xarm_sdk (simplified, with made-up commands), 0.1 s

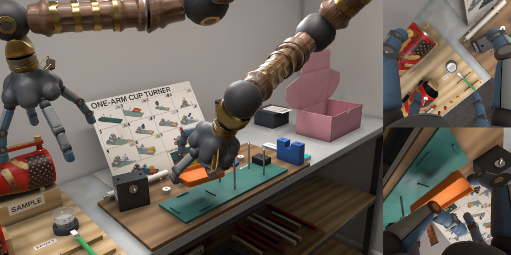R 510 159 110, 60 -1 -80, 80 1 60, 18, tips 0 34 122, 67 1 179, 0 72 179, -67 -9 179. L 695 466 246, 18 -17 -97, 0 -98 18, 195, tips 0 110 179, 110 0 179, 0 -110 179, -110 0 179. Base. Camera -145 686 515, 74 -59 -32, -63 -77 -5
right.set_servo_cartesian([510.2, 158.8, 109.6, 142.8, 0.8, 90.1])
right.set_gripper_position(79)
right.move_thumb(0.0, 34.4, 121.6)
right.move_index(66.7, 0.8, 179.1)
right.move_middle(0.0, 72.2, 178.9)
right.move_ring(-67.1, -9.3, 178.6)
left.set_servo_cartesian([695.5, 465.8, 246.3, 169.7, -10.3, 1.9])
left.set_gripper_position(850)
left.move_thumb(0.0, 109.8, 178.8)
left.move_index(109.9, 0.0, 178.8)
left.move_middle(0.0, -109.9, 178.8)
left.move_ring(-109.8, 0.0, 178.8)
base.move(0.0, 0.0, 0.0)

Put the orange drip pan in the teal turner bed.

right.set_servo_cartesian([505.5, 171.7, 70.5, 142.5, 0.4, 91.4])
right.set_gripper_position(77)
right.move_thumb(0.0, 34.8, 121.4)
right.move_index(47.9, 0.3, 176.1)
right.move_middle(0.0, 71.9, 178.9)
right.move_ring(-51.8, -8.4, 176.6)
left.set_servo_cartesian([695.5, 465.5, 246.5, 169.8, -10.2, 1.9])
base.move(-0.1, 0.0, 0.0)
